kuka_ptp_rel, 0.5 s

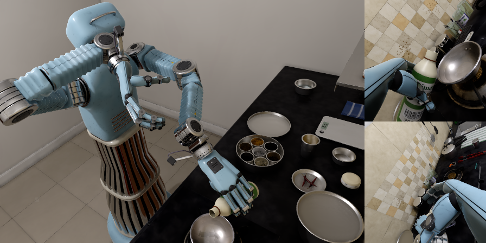R joints 115 78 -66 134 -112 99 5, 499 -154 1341, 79 56 -26, 45 -80 -39, 108, tips 16 23 126, 25 155 127, 7 155 127, -11 156 122, -28 156 103. L joints 97 13 -85 55 51 -52 52, 703 -149 1036, 12 18 -98, -92 38 -5, 42, tips 16 -62 128, 24 -117 128, 6 -123 127, -12 -126 123, -28 -120 106. Torso joints 423. Camera 935 -594 1730, -52 61 -60, 80 59 -10

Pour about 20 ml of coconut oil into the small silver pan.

R: PTP_REL {A1 -0.01, A2 0.07, A3 0.01, A4 0.03, A5 0.01, A6 -0.03, A7 -0.02}
L: PTP_REL {A1 0.75, A2 -0.36, A3 -0.93, A4 0.52, A5 -0.37, A6 -2.12, A7 -0.75}
L: GRIP(27.3)
